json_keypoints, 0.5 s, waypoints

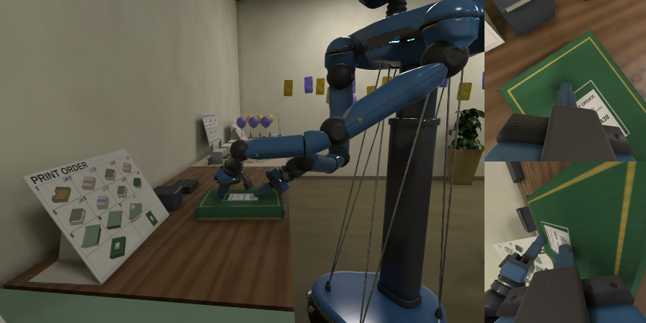R 514 -157 64, 75 -36 -56, -50 25 -83, 0. L 649 -205 68, 20 -52 -83, -94 -33 -2, 0. Base. Camera 934 773 395, -36 -91 -19, -93 37 -4
{"right": {"points": [424.6, -114.0, 131.0, 519.1, -159.6, 72.0, 509.0, -154.7, 55.5]}, "left": {"points": [624.2, -142.9, 167.8, 639.2, -208.5, 67.9, 658.1, -201.8, 68.4]}, "base": [0.0, 0.0, 0.000]}

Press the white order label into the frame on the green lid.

{"right": {"points": [426.4, -115.8, 135.6, 520.0, -161.0, 74.8, 509.6, -156.1, 58.4]}, "left": {"points": [628.6, -144.0, 169.7, 640.1, -207.7, 68.1, 658.9, -201.2, 68.1]}, "base": [0.7, -0.2, 0.000]}
